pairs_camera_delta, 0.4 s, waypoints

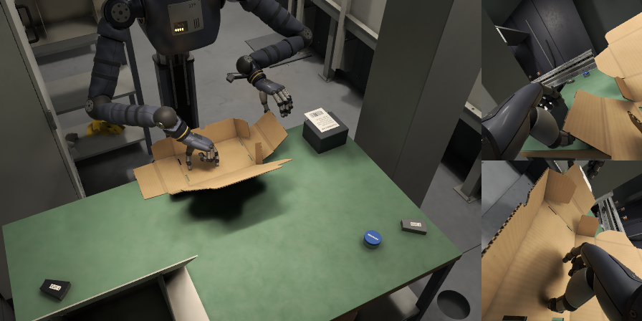R -126 14 1576, 7 88 48, 98 -13 11, 53, tips 11 0 124, 13 91 125, 6 44 73, -10 41 65, -21 40 58. L 127 -165 1641, 29 94 19, -60 2 80, 59, tips 15 -9 124, 21 -83 126, 4 -83 126, -12 -84 122, -27 -86 109. Base. Camera 1150, 0 -70 -71

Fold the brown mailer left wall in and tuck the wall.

R: position x=-2 y=+14 z=+10 rotation rx=+0.9 ry=-0.6 rz=+0.7 grip=-3 thumb thumb_x=+4 thumb_y=+3 thumb_z=+1 index index_x=+2 index_y=-1 index_z=+1 middle middle_x=+0 middle_y=+0 middle_z=-1 ring ring_x=+0 ring_y=+0 ring_z=-1 little little_x=+0 little_y=+0 little_z=+0 | L: position x=-41 y=-7 z=-48 rotation rx=+0.8 ry=+0.4 rz=+13.2 grip=-3 thumb thumb_x=+1 thumb_y=-3 thumb_z=+0 index index_x=+0 index_y=-1 index_z=+0 middle middle_x=+0 middle_y=+0 middle_z=+0 ring ring_x=+0 ring_y=+0 ring_z=+0 little little_x=+0 little_y=+0 little_z=+1 | base forward=+0 left=+0 turn_left=+0.0
